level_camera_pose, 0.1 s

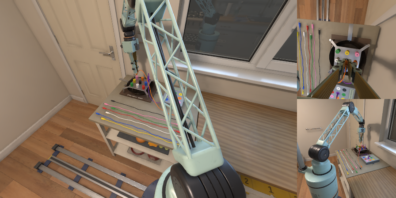R -109 571 920, 12 98 -16, 36 11 93, 10. Base. Camera 1560, 0 71 71, 100 0 0
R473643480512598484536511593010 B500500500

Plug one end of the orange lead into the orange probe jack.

R478645485539590481536504593000
